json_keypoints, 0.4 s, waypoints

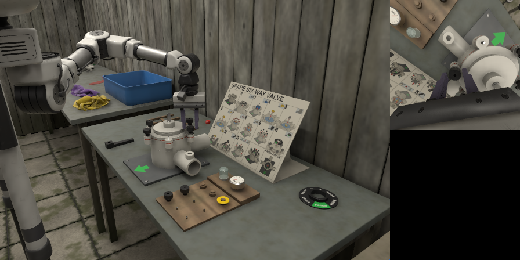R 688 -99 930, 0 0 -100, -73 68 0, 34. Base. Camera 50 -892 1310, 60 72 -37, 76 -65 -3
{"arm": {"points": [688.6, -99.0, 1049.9, 708.2, -117.2, 929.8, 668.3, -80.1, 930.0]}, "base": [0.0, 0.0, 0.000]}

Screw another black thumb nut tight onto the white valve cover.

{"arm": {"points": [687.5, -99.6, 1049.2, 705.5, -96.1, 929.3, 669.5, -101.8, 929.2]}, "base": [0.1, 0.0, 0.000]}
